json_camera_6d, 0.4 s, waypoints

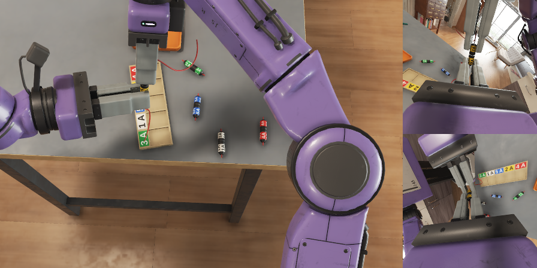R -80 -91 636, -12 71 70, -8 -71 70, 11. L -92 -58 666, 96 -16 22, 27 70 -66, 11. Camera 769, 0 -36 -93
{"right": {"position": [-0.080, -0.091, 0.636], "rotation": [-0.989, -0.035, -0.141, -0.075, -0.707, 0.703], "gripper": 0.011}, "left": {"position": [-0.092, -0.058, 0.666], "rotation": [0.046, -0.694, -0.719, 0.269, 0.702, -0.660], "gripper": 0.011}}

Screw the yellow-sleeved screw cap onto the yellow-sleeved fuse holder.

{"right": {"position": [-0.081, -0.091, 0.636], "rotation": [-0.989, -0.036, -0.142, -0.075, -0.708, 0.703], "gripper": 0.000}, "left": {"position": [-0.092, -0.058, 0.666], "rotation": [0.047, -0.693, -0.719, 0.268, 0.702, -0.659], "gripper": 0.000}}
